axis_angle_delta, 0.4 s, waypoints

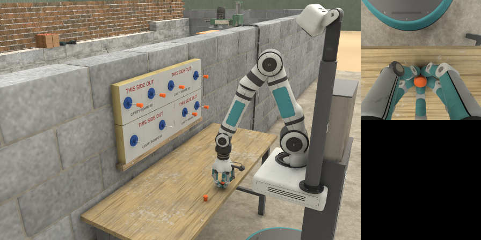R 360 80 19, 0 0 -100, 81 58 0, 12, tips 0 -15 145, 13 -5 145, 7 11 145, -9 11 145, -14 -5 144. Base. Camera -205 1345 882, 50 -79 -35, -85 -53 -2

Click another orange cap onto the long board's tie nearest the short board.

position: 10.6 -1.3 5.9; rotation: 0.15 -0.99 0.02 24.9; gripper: 0.0; thumb: 0.0 0.6 -0.3; index: -0.9 0.4 -0.6; middle: -0.5 -0.8 -0.5; ring: 0.7 -0.9 -0.6; little: 0.8 0.3 -0.5
base: 0.0 0.0 0.0
